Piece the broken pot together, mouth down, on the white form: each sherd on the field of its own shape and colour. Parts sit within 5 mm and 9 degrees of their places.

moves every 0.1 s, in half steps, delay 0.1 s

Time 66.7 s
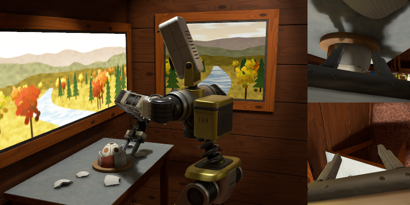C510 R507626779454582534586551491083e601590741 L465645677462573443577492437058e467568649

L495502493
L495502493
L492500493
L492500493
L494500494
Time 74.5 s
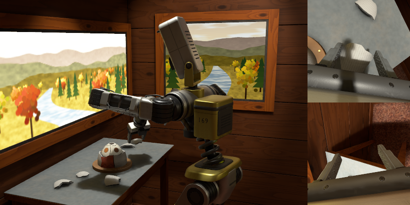C510 R507626779454582534586551491083e601590741 L475631697482584551587489549073e441561617

L465450473497470482500
L464452470497468482500
L463458467497468482500
L463460465497468482500
L463464465497468482500
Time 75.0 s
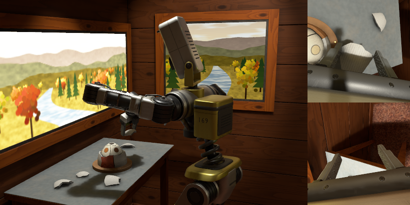C510 R507626779454582534586551491083e601590741 L465618689483588544565477572073e438554605

L462468462497470482500
L460470461497470482500
L460474461495468481500
L461478459495468481500e500490456
L461480459494470483500
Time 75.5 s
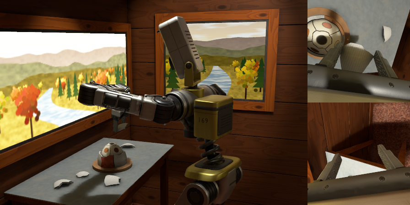C510 R507626779454582534586551491083e601590741 L456609680486592537539471587073e436552592

L462484458495470481500
L462488458495470481500
L462492458495470481500
L464496459494470483500
L468502459493470480500
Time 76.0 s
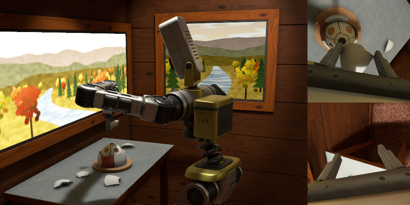C510 R507626779454582534586551491083e601590741 L444605667495596529503471596073e436552580

L470504460493470480500
L469508462493470480500
L473514464493470480500
L477518464493470480500
L478522466494472483500
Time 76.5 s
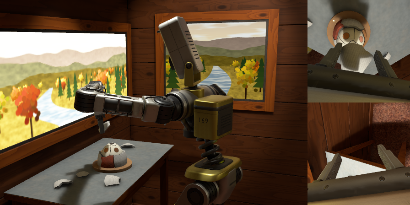C510 R507626779454582534586551491083e601590741 L435606656506597523470480593073e437555572

L483526469493472480500
L487532474493470480500
L491536479493470480500
L498542483493472480500
L504550489493472480500e499514497
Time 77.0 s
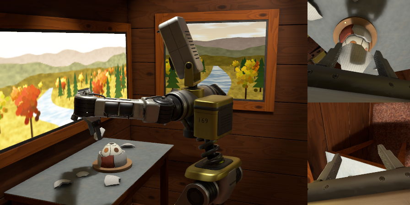C510 R507626779454582534586551491083e601590741 L431614648519596520442494582073e437559567

L510554494494472478500e499516497
L514550499495476481500e497520505
L515546502495480485500e498518503
L512536502497484489500e499512502
L510522503500490493500
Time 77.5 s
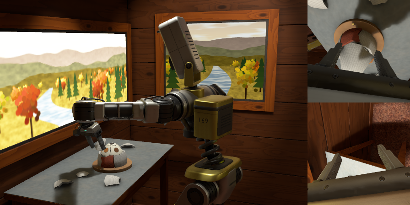C510 R507626779455582534586551491083e601590741 L434628647531593520425511565073e437564567

L504510500499496497500
hold
L500500500500500500500
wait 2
L502504504
L505508507
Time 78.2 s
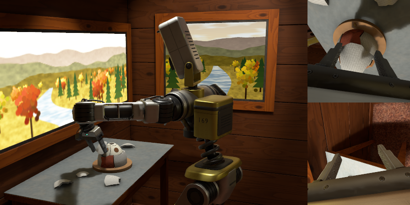C510 R507626779454582534586551491083e601590741 L435631647533592521422514561073e437566568

L509514512500498500500
L511516513
L512516511502498501500
L508512509
L506508506
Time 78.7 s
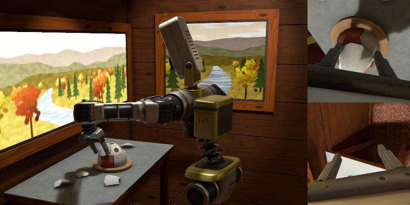C510 R507626779454582534586551491083e601590741 L438635650533592522421513560073e436567570

L502504504
hold
L502500501500500500514
hold
hold
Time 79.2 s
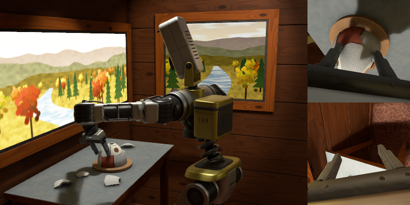C510 R507626779454582534586551491083e601590741 L438636651532592522421513560080e436567570

hold
hold
hold
L496494495
L491486492
L483478486497498501500
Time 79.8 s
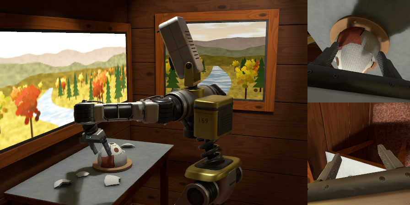C510 R507626779454582534586551491083e601590741 L438635650532592522421513560087e436567570

L478476478494498503508
L471482467486496504500
L463492460481494505500
L457506455475492507500
L454516451470490508500
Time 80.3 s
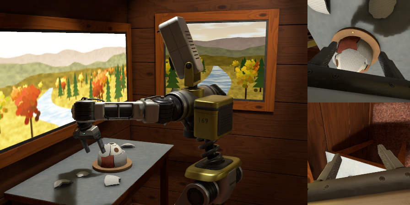C510 R507626779454582534586551491083e601590741 L430631642528595513418517555095e437564568

L454520451468488512500
L455522449468488512500
L456518447468488512500
L457516450468486512500
L459514451467486513500e497494521
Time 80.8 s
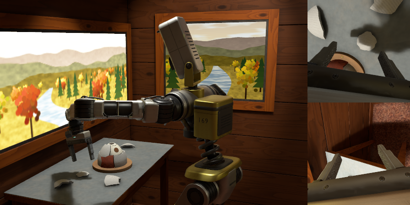C510 R507626779454582534586551491083e601590741 L417636628519597486411523539095e436563572

L460512449467488513500e496490528
L460508449469488514500e497496521
L462504450470486513500e497502521
L464504450470486513500e497500526
L465502452469488514500e497504526
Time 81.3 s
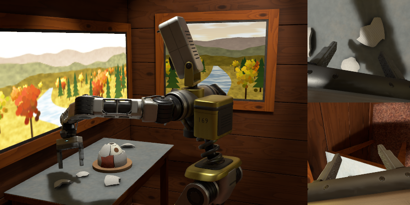C510 R507626779455582534586551491083e601590741 L406639614511591459404520520095e435562578

L468500459473488515500e498506520
L474500464478490510500
L483500474484494507500
L490500485490496506500
L495498493
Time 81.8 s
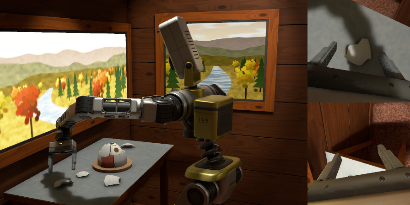C510 R507626779455582534586551491083e601590741 L399639604506581442401513508095e434564583

L498500499497500501500
L500500500
hold
L500500500
L500510500
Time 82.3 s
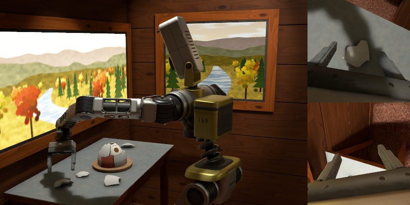C510 R507626779454582534586551491083e601590741 L399639604506580440401513507095e434564584

L500522500
L500536500500502500500
L500546500
L501542498502502501500
L500532500
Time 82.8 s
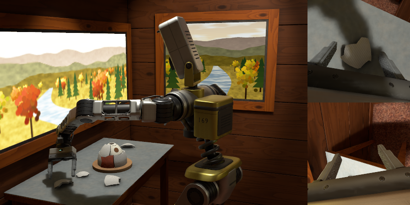C510 R507626779454582534586551491083e601590741 L399646604506580440401513508095e434568586

L500520500
L500510500
L500504500
hold
hold
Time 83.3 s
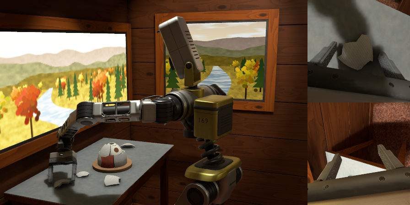C510 R507626779454582534586551491083e601590741 L399651603505580441401512508095e434570587

L500500500500500500460
L500500500500500500460
L500500500500500500460
L500500500500500500460
L500500500500500500490
L500500500500500500490
L500500500500500500490
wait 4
L500490500
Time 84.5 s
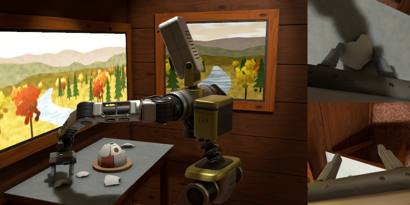C510 R507626779454582534586551491083e601590741 L399651603505581441401512508069e434570587

L500480500
L502466504500502496500
L502454508502506492500
L505446515504512489500
L508442518506516485500
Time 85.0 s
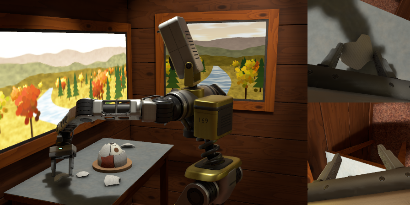C510 R507626779454582534586551491083e601590741 L399643605506581442402516512069e434567585

L511444525507520479500
L512450528509522475500
L513454530511524476500
L513456530511524476500
L514458531511524476500
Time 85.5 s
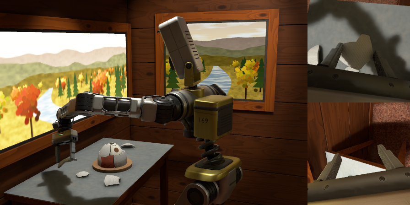C510 R507626779454582534586551491083e601590741 L402630611511584447410531531069e435560584

L513460530513526477500
L513464530513526477500
L513466530513524477500
L514468529515524478500
L515472530515526478500
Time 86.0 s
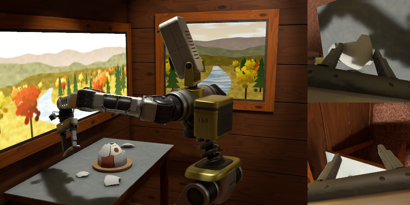C510 R507626779454582534586551491083e601590741 L406618620519587455432545558069e435557586

L515474530515526478500
L514476531515526481500
L514478531515526481500e503486515
L514480531515526481500e503484518
L513484530515526481500e505486515
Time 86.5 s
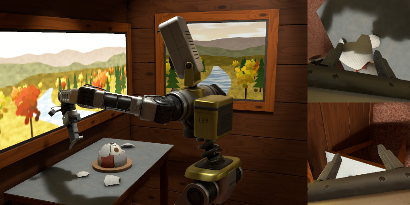C510 R507626779454582534586551491083e601590741 L410611629525589462459545579069e435555589

L514486529517526482500e501494514
L514486531517526482500e502500513
L515490530517526482500e502500513
L515494530519526483500
L515494530519526483500
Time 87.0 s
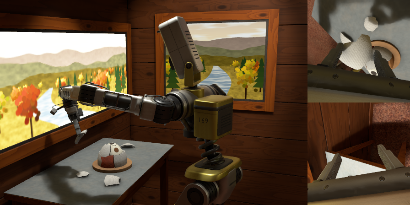C510 R507626779455582534586551491083e601590741 L414608637532590469488536593069e436553593

L515496530519526483500
L515500530520526486500
L515502530520528486500
L515502530520528486500
L515504530520526486500
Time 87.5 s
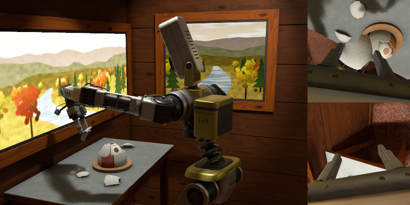C510 R507626779454582534586551491083e601590741 L419607646538590477517517597069e436555597

L515506530521526487500
L516510528521526487500
L516512528521526487500
L515514530523526488500
L516516528523526488500
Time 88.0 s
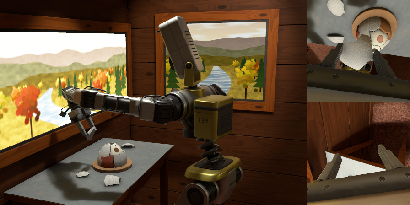C510 R507626779454582534586551491083e601590741 L423610654545588485542494590069e436559600

L516516528523524488500
L516518528522524490500
L516522528524526491500
L516524528524526491500
L516526528524524491500
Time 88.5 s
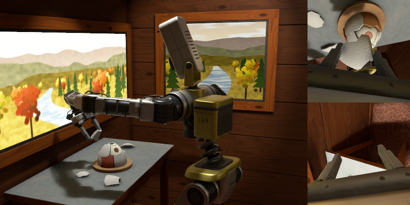C510 R507626779454582534586551491083e601590741 L428615661551586492561470573069e436564603

L516526528524524491500
L516530525526524492500
L516530525526524492500
L515528522523522492500
L511524520520518493500
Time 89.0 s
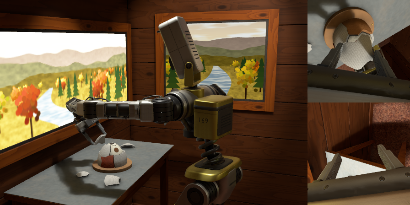C510 R507626779454582534586551491083e601590741 L432623669557582499572450548069e437571607

L508518514514514496500
L507512508508508498500
hold
hold
L500500500500500500500
